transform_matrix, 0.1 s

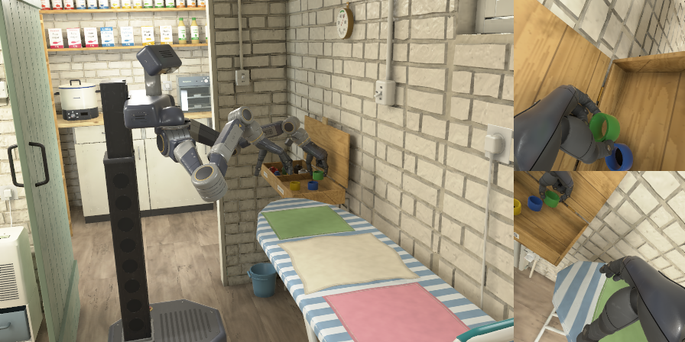R 423 -265 177, 0 0 -100, 100 0 0, 96, tips 15 -12 123, 21 106 124, 4 106 125, -13 107 122, -28 104 102. L 687 -30 83, 11 14 -98, -77 64 0, 25, tips 15 -18 124, 15 -74 125, 7 -44 64, -10 -41 57, -22 -41 52. Base. Camera -20 -1925 651, 22 94 -26, 97 -23 -3
right matrix: 0.000 1.000 -0.002 0.423 1.000 0.000 0.001 -0.265 0.001 -0.002 -1.000 0.177; gripper: 0.096; thumb: 0.015 -0.012 0.123; index: 0.021 0.106 0.124; middle: 0.004 0.106 0.125; ring: -0.013 0.107 0.122; little: -0.028 0.104 0.102
left matrix: -0.632 -0.766 0.114 0.687 -0.754 0.642 0.136 -0.030 -0.178 0.000 -0.984 0.083; gripper: 0.025; thumb: 0.015 -0.018 0.124; index: 0.015 -0.074 0.125; middle: 0.007 -0.044 0.064; ring: -0.010 -0.041 0.057; little: -0.022 -0.041 0.052
base: 0.000 0.000 0.000

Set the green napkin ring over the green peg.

left matrix: -0.633 -0.766 0.110 0.682 -0.754 0.643 0.138 0.001 -0.176 0.004 -0.984 0.084; gripper: 0.011; thumb: 0.016 -0.029 0.122; index: 0.016 -0.062 0.123; middle: 0.007 -0.045 0.063; ring: -0.010 -0.042 0.056; little: -0.022 -0.042 0.051
